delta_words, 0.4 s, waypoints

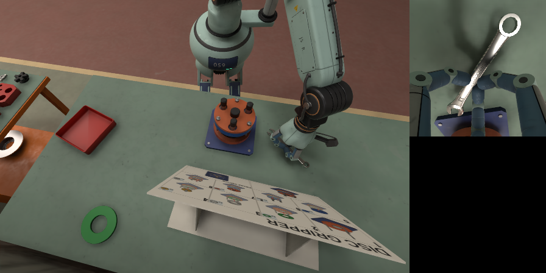R 255 587 270, -1 100 0, -82 -1 -57, 8, tips 0 -19 133, 7 4 132, -7 5 132. Base. Camera 614, -2 88 48, 100 2 0

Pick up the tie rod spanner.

R up 62 near 1 tipaway 3 tipright 3 close 8t500504498i496497497m503497497
